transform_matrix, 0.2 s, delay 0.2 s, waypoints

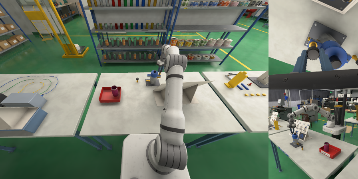R 766 -124 1035, 1 0 -100, -50 86 0, 27. Base. Head 0 49. Camera 3 150 1604, 66 0 -75, 0 -100 0
matrix: -0.864 -0.504 0.007 0.766 -0.504 0.864 0.000 -0.124 -0.006 -0.004 -1.000 1.035; gripper: 0.027
base: 0.000 0.000 0.000
head: -0.002 0.849

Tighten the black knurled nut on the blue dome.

matrix: -0.930 0.368 -0.002 0.764 0.368 0.930 0.005 -0.124 0.004 0.004 -1.000 1.036; gripper: 0.000
base: 0.000 0.000 -0.001
head: -0.009 0.838
